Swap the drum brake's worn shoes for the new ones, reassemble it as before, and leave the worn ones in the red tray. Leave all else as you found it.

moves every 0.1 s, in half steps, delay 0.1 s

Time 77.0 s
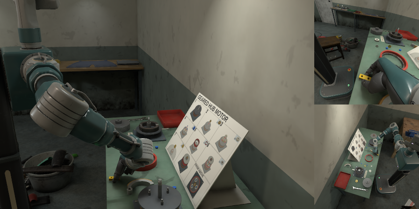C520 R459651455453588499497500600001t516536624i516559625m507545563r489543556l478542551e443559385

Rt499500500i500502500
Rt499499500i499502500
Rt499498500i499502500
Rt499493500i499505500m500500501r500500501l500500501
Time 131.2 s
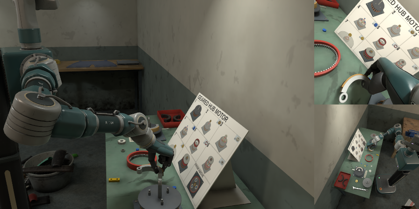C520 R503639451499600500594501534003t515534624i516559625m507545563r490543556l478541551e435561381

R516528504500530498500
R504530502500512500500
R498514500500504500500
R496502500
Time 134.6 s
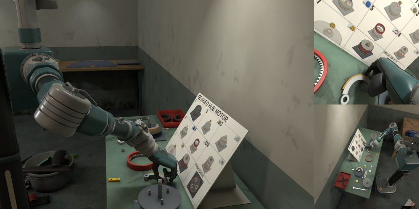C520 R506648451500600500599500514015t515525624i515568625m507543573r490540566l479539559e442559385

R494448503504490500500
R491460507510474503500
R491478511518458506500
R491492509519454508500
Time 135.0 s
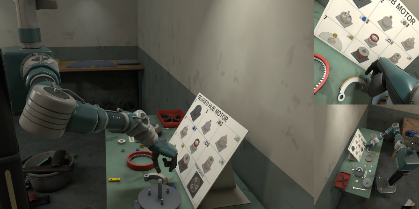C520 R505639453498600505596501528015t515525624i515568625m507543573r490540566l479539559e434559381

R491498509517456508500
R493500511515458508500
R493502513515458510500
R493502513515460512500
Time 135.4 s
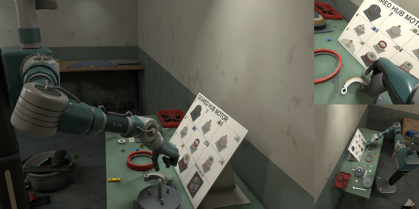C520 R503638455488598516582501557015t515525624i515568625m507543573r490540566l479539559e435557381

R491504513515456513500
R490504517515450515500
R490500519514448517500
R492498517513456515500
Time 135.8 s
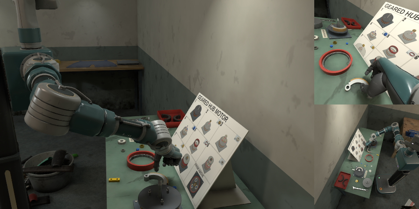C520 R501639458472594519558501582015t515525624i515568625m507543573r490540566l479539559e444558386

R493498513507470511500
R493498507503484506500
hold
hold
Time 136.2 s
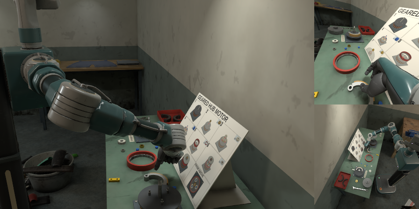C520 R500639460461591517541500591015t515525624i515568625m507543573r490540566l479539559e450558389

hold
hold
R494516497500494500500
R490532495500490500500
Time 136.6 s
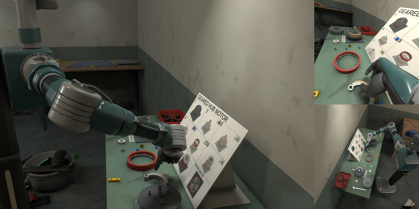C520 R500640460461591517539500592015t515525624i515568625m507543573r490540566l479539559e451559390

R492538497498492500500
R496536500
R498530500500500498500
R498524500
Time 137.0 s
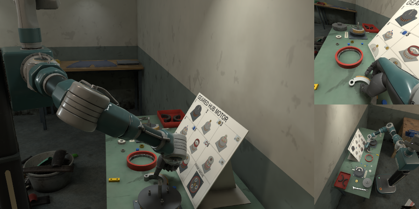C520 R499648459461591515536500593015t515525624i515568625m507543573r490540566l479539559e454560393

R496514502
hold
hold
Rt500502500i500499500
Rt500504500i500497500
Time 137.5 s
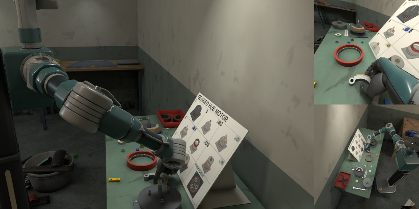C520 R499650459461591515536500593015t515526624i515568625m507543573r490540566l479539559e455560393

R498498500t500504500
Rt500504500i500497500
Rt500504500i500497500
Ri500497500
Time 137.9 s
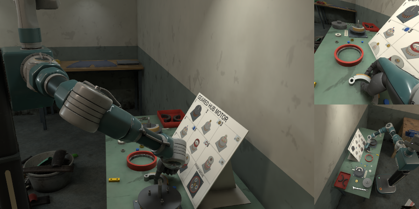C520 R499650459461591515536500593008t515531624i516565625m507543573r490540566l479539559e455560393

Rt500503500i500497500
Rt500503500i500496500
Rt500503500i500496500
Rt500501500i500501500
Rt500509497i501491497r500500499l500500499
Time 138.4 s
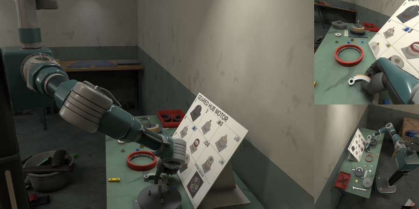C520 R499650459461591515536500593004t515533624i515562626m507543574r490540566l479539559e455560393

Rt502519493i503481493m500500497r500500497l500500498
Rt503526488i505474488l501500497
Rt503525489m500500497r500500497
Rt503525489i505474488m500500497r500500497l501501497
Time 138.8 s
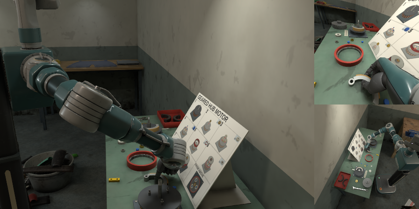C520 R499651459461591515536500593001t515536623i516560625m507543571r490540563l479539557e455560393

Ri505475489m500500497r500500497
Rm500500497r500500497l500500498
R498494502m500500497r500500497l500500498
R498478502
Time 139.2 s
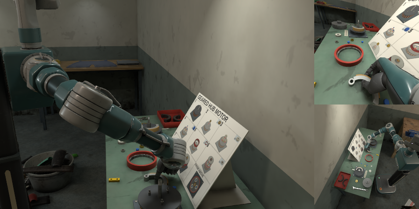C520 R499650459461591515536500593001t515536623i516560625m507544567r490540560l479539554e455560393

R498460502m500500497r500501498l500501498
R496446504
R495440514500496500500
R490446541500490500500m500501498r499501499l500501499
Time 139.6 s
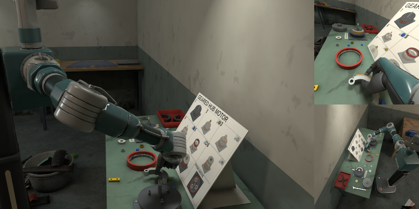C520 R499642460461591515536500593001t515536623i516560625m507544564r491541557l479540552e451559390

R487456571500484500500
R482466599500478502500
R479472614500474500500r500501499e565494555
R476474622500472500500e572490567
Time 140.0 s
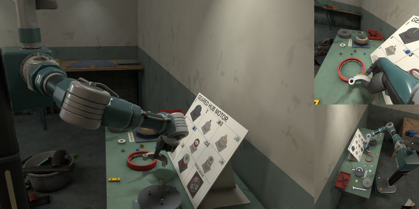C520 R496633476459591510523500597002t515536623i516560625m507545563r490542557l478541551e460558398

R476474620500472500500e569490575
R476474618500474500500e564492583
R476472620500474500500e562490590
R476472620500472500500e559494600
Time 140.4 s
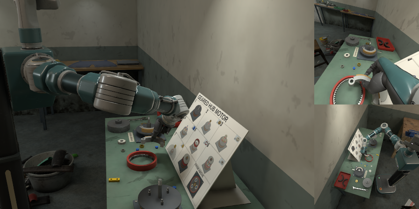C520 R492628502458591501502500600002t515536623i516560625m507545563r490542556l478541551e475555416

R476474620502472498500e552496608
R476476620502472500500e543494613
R476472620500474500500
R474472620500474498500
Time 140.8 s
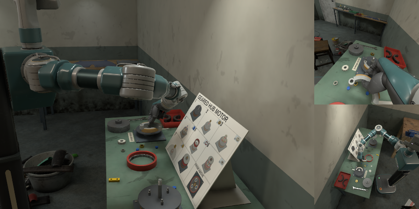C520 R488622528458590492481500598002t515536623i516560625m507545563r490542556l478541551e485554441

R474474618500474498500e516502626
R477476616500474500500e505504631
R479480612500474500500e495516630
R481504589502480500500e488534605
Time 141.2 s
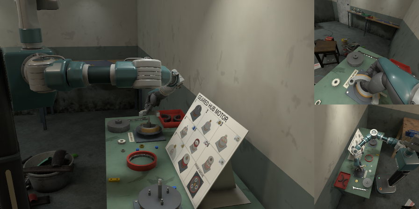C520 R483617554461590483462500592002t515536623i516560625m507545563r490542556l478541551e487555469

R484530559500486500500e485540575
R491548529500492498500e487538547
R495558510e492540525
R498554500e494532516
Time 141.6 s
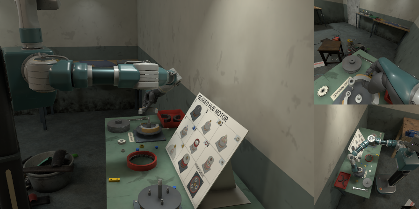C520 R481624565463591480453500588002t515536623i516560625m507545563r490542556l478541551e485564480

R498544500
R498522502
hold
R498498500
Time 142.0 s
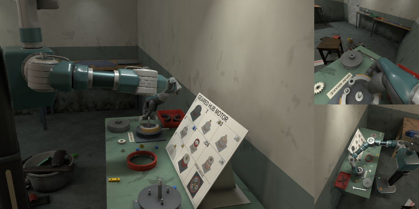C520 R481632565463591480453500588002t515536623i516560625m507545563r490542556l478541551e484567481

hold
hold
hold
R498506500502504498500
R498512500506508499500
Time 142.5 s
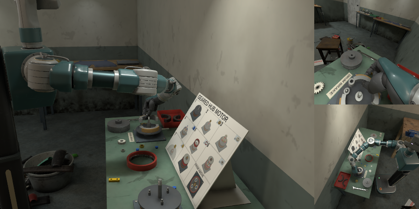C520 R481632565463591481454500589002t515536623i516560625m507545563r490542556l478541551e484567481

R496512498
R496510500
R498510502
R498510502
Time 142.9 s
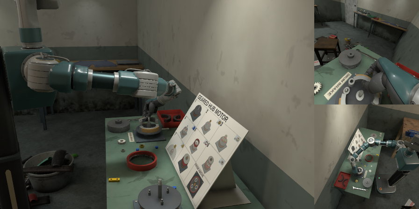C520 R481635565463591484456498590002t515536623i516560625m507545563r490542556l478541551e484569479

R496510500
R496508500
hold
hold
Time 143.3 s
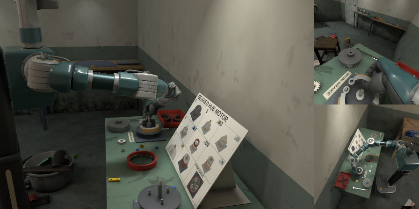C520 R481637565463591484456498590002t515536623i516560625m507545563r490542556l478541551e484570479

hold
R498506500498504498500
R500512500498506498500
R500516498498506498500
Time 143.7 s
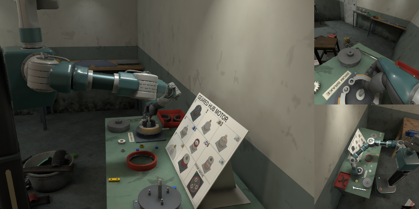C520 R481638565463592484458499591002t515536623i516560625m507545563r490542556l478541551e484571479

R500514498500506498500t503519493i504480492
R498508498500504498500t501506498i501493498
Rt500499500i499500500
Rt500499500i499501500
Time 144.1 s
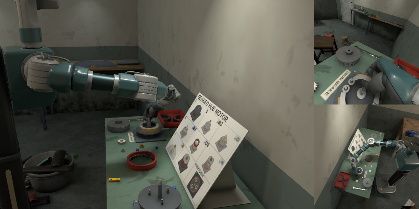C520 R482640565463592485461499592003t515535624i516562625m507545563r490542556l478541551e484571478

Rt500499500i500501500
Rt500499500
Rt500498500i500501499
R496500502t500497500
Rt500496500i500501499
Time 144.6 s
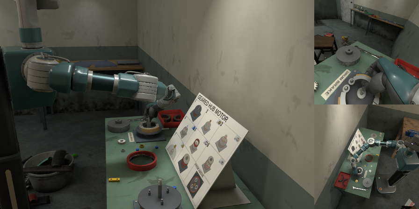C520 R482641565463592485461499592006t515534623i516564625m507545563r490542556l478541551e484571478

R496500502t500495500i500501500
R496500502i500500501
Rt500495500
Ri500499500
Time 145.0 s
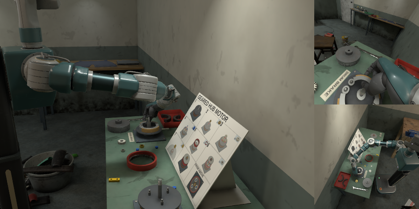C520 R481641565464592485461500592008t515531623i516564625m507545563r490542556l478541551e484571479

Rt500496501
hold
R498496498t500493501i500502500m500499502r500499502l500499502
R498484498t500491501m500499506r500499504l500499503
R498470498t500489502i500504501m500498507e504478496
R495454487503500492500t500489502m499500506r500499506l501499505
